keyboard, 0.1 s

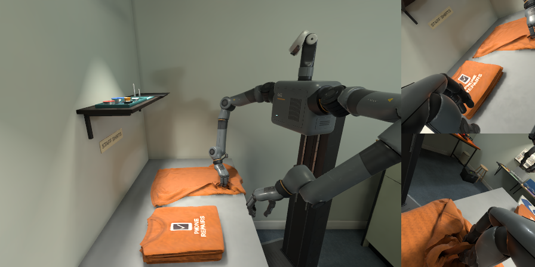R 144 688 1085, 0 100 -1, 36 -1 -93, 0, tips 16 36 124, 24 51 125, 6 52 125, -13 48 121. L 228 519 619, -8 100 4, 93 9 -35, 28, tips 17 -24 124, 26 -69 125, 6 -69 125, -15 -69 121. Base. Camera 722, -1 29 96, 100 2 0

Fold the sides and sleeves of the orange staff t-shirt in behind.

R> thumb -1 -8 4 index 1 6 3 middle 0 5 2 ring -1 4 1 L> x1
